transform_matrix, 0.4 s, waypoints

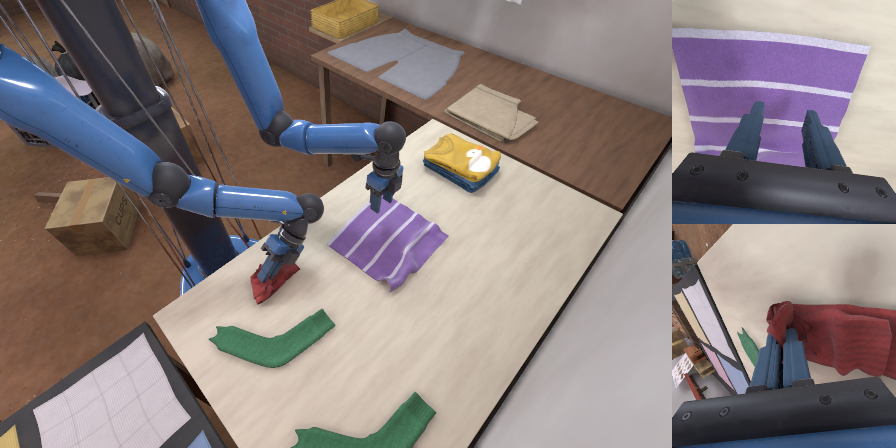R 374 0 787, -7 -70 -71, 7 71 -71, 8. L 453 366 852, 0 0 -100, 0 100 0, 44. Base. Camera 833 -165 1566, -46 42 -78, 70 72 -2
right matrix: -0.995 0.071 -0.069 0.374 0.099 0.705 -0.702 0.000 -0.001 -0.705 -0.709 0.787; gripper: 0.008
left matrix: -1.000 0.003 0.004 0.453 0.003 1.000 0.004 0.366 -0.003 0.004 -1.000 0.852; gripper: 0.044
base: 0.000 0.000 0.000

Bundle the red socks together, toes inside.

right matrix: -0.998 0.041 -0.046 0.373 0.062 0.713 -0.698 0.003 0.005 -0.700 -0.714 0.788; gripper: 0.022
left matrix: -1.000 0.003 0.004 0.453 0.003 1.000 0.004 0.366 -0.004 0.004 -1.000 0.852
